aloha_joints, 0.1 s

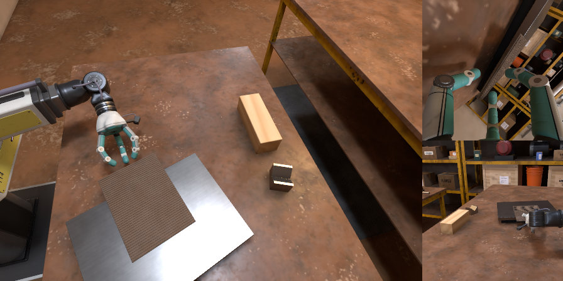R joints -17 4 4 -63 -94 92, 525 -87 62, 18 -87 -45, 9 -44 89, 52, tips 0 -34 146, 29 17 147, -30 17 147. Torso joints 493. Camera 673 -483 677, 17 54 -82, 97 -24 4
[-0.289, 0.004, 0.004, -1.101, -1.644, 1.610, 0.37, 0.000, -0.034, 0.146, 0.029, 0.017, 0.147, -0.030, 0.017, 0.147, 0.493]

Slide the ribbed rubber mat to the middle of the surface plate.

[-0.334, 0.004, 0.004, -1.186, -1.691, 1.617, 0.36, 0.000, -0.034, 0.146, 0.029, 0.017, 0.147, -0.029, 0.017, 0.147, 0.493]
